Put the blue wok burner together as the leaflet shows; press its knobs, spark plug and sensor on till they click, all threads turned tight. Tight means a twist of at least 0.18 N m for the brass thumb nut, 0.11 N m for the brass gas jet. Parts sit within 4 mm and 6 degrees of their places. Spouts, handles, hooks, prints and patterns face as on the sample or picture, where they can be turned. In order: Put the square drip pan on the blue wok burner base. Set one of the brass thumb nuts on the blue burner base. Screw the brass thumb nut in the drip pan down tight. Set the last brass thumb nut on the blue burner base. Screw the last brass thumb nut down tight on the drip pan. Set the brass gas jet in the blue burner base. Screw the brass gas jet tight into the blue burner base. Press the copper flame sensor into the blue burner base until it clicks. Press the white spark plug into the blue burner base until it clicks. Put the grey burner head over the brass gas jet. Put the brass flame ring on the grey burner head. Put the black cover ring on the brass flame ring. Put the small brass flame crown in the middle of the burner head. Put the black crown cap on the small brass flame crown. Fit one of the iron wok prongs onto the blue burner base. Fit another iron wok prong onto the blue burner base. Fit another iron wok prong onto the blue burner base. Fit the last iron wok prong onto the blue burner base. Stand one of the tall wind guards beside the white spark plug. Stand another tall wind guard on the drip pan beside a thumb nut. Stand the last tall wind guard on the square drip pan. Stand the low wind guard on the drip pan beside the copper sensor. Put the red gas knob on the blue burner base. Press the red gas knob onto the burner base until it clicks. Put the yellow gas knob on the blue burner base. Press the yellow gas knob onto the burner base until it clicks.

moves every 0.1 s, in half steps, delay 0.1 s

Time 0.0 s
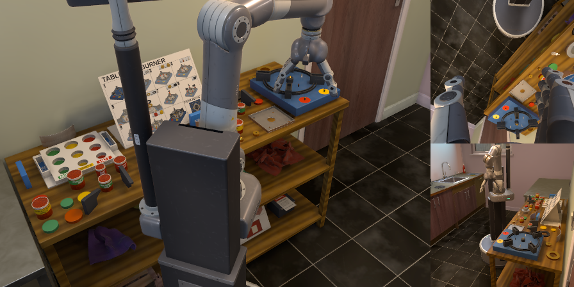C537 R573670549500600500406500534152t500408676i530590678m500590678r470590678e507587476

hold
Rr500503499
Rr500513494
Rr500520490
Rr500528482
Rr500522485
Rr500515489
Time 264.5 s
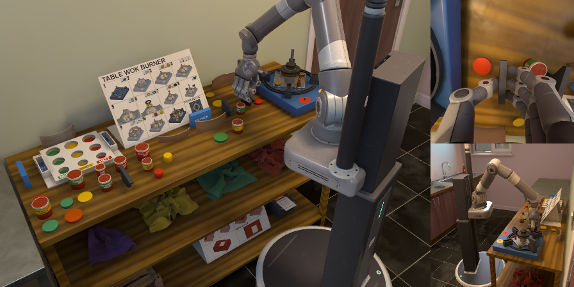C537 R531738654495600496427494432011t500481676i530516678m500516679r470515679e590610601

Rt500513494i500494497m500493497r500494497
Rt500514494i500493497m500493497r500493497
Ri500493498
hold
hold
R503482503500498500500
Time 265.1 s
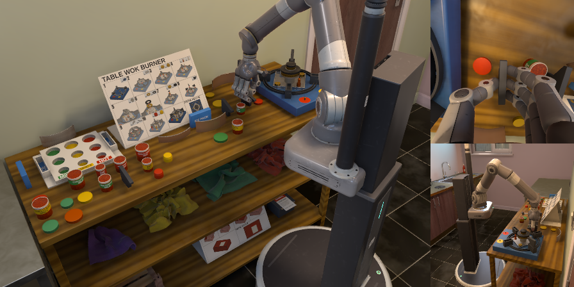C537 R531739654495600496427494432009t500482675i530515678m500515678r470515678e590610601

R507462511500494500500
R519446527500486500500
R529436542500478500500
R536436553500472500500
R537440555500468500500
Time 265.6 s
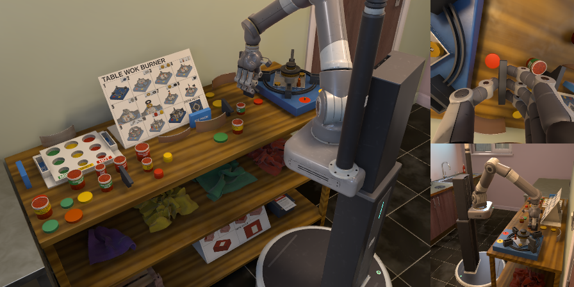C537 R534730658496600496432494427009t500482675i530515678m500515678r470515678e594608599

R539444558501466498500
R540446560501468498500
R541446558500468500500e522514517
R539450558500466500500
R541464558500468500500
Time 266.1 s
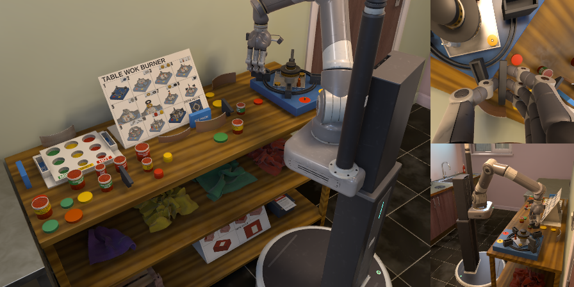C537 R545714673498600495457494410009t500482675i530515678m500515678r470515678e599610602

R534480552500470500500
R523506534500480500500
R512522516
R503518505502498501500
hold
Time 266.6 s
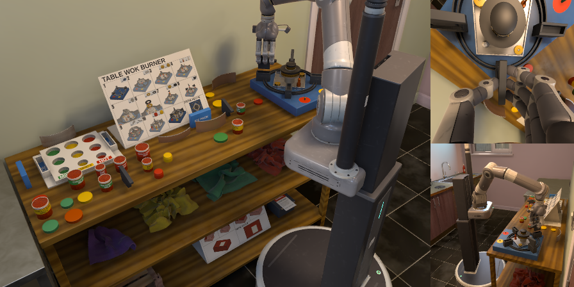C537 R554710686498600494481493402009t500482675i530515678m500515678r470515678e602616607

hold
hold
hold
hold
R499498498
hold
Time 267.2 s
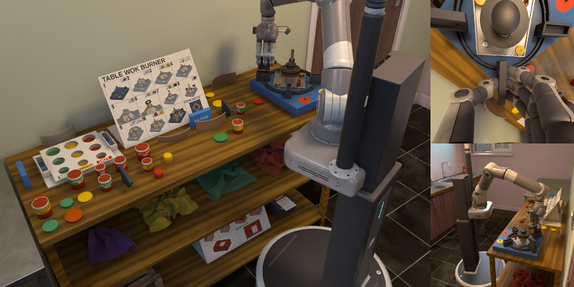C537 R554711686498600494482494402009t500482675i530515678m500515678r470515678e602616607

R501498498
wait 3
R499500498
R501504498498500501500
R501506498
R500508500499500502500
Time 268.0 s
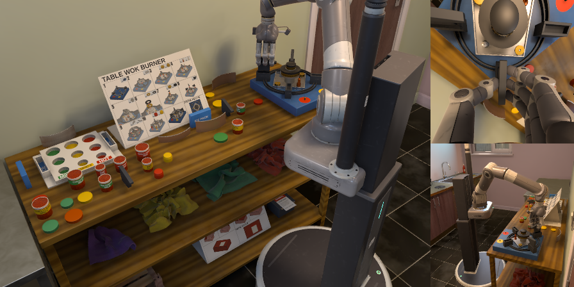C537 R554712686498600494482493402009t500482675i530515678m500515678r470515678e602616608

R501508498499500502500
R501508498
R500508500
R500508500
R500510500
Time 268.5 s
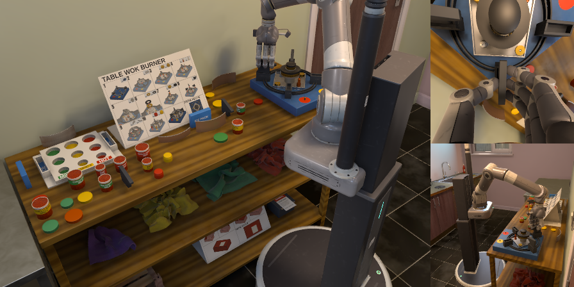C537 R554714686497600493482492402009t500482675i530515678m500515678r470515678e603617609

R500498500
hold
hold
hold
hold
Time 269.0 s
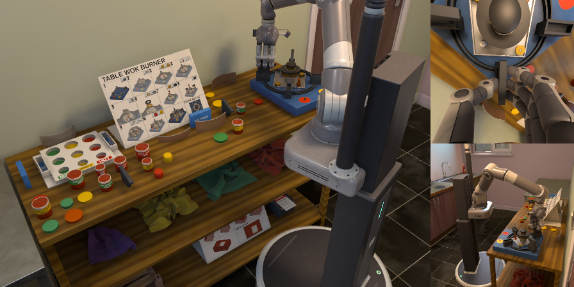C537 R554714686497600493482492402009t500483675i530515678m500515678r470515678e603617609

hold
R502494499
R502490499
hold
hold
R500498500500502500500
